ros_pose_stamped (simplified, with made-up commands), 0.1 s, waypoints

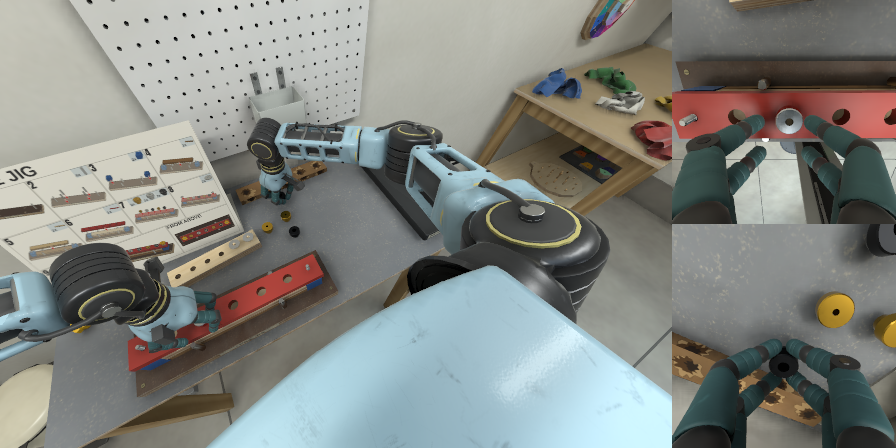R 580 -227 36, 15 -3 -99, -31 95 -8, 3, tips 19 -9 130, 19 10 131, -19 10 130, -19 -10 131. L 353 91 101, 0 0 -100, -22 -98 0, 38, tips 19 27 131, 19 -27 131, -19 -27 131, -19 27 131. Base. Camera 110 -47 577, 43 -37 -82, -64 -76 0
right_pose: {position: {x: 0.5802, y: -0.2271, z: 0.0358}, orientation: {x: -0.157, y: 0.984, z: -0.029, w: 0.073}}
right_gripper: {position: 0.0030}
right_thumb: {thumb_x: 0.0190, thumb_y: -0.0094, thumb_z: 0.1305}
right_index: {index_x: 0.0186, index_y: 0.0098, index_z: 0.1306}
right_middle: {middle_x: -0.0186, middle_y: 0.0096, middle_z: 0.1305}
right_ring: {ring_x: -0.0186, ring_y: -0.0100, ring_z: 0.1306}
left_pose: {position: {x: 0.3532, y: 0.0908, z: 0.1009}, orientation: {x: 0.994, y: -0.109, z: 0.001, w: 0.000}}
left_gripper: {position: 0.0382}
left_thumb: {thumb_x: 0.0186, thumb_y: 0.0274, thumb_z: 0.1309}
left_index: {index_x: 0.0186, index_y: -0.0271, index_z: 0.1312}
left_middle: {middle_x: -0.0186, middle_y: -0.0267, middle_z: 0.1309}
left_ring: {ring_x: -0.0186, ring_y: 0.0270, ring_z: 0.1310}
base: {forward: 0.0000, left: 0.0000, turn_left: 0.000}

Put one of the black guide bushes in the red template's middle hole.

right_pose: {position: {x: 0.5651, y: -0.2100, z: 0.0584}, orientation: {x: -0.158, y: 0.984, z: -0.029, w: 0.073}}
right_gripper: {position: 0.0000}
right_thumb: {thumb_x: 0.0187, thumb_y: -0.0059, thumb_z: 0.1293}
right_index: {index_x: 0.0186, index_y: 0.0041, index_z: 0.1276}
right_middle: {middle_x: -0.0186, middle_y: 0.0045, middle_z: 0.1285}
right_ring: {ring_x: -0.0186, ring_y: -0.0031, ring_z: 0.1275}
left_pose: {position: {x: 0.3632, y: 0.1168, z: 0.1153}, orientation: {x: 0.995, y: -0.103, z: -0.002, w: 0.000}}
left_gripper: {position: 0.0379}
left_thumb: {thumb_x: 0.0186, thumb_y: 0.0272, thumb_z: 0.1309}
left_index: {index_x: 0.0186, index_y: -0.0277, index_z: 0.1312}
left_middle: {middle_x: -0.0186, middle_y: -0.0265, middle_z: 0.1310}
left_ring: {ring_x: -0.0186, ring_y: 0.0266, ring_z: 0.1311}
base: {forward: -0.0003, left: -0.0008, turn_left: -0.001}
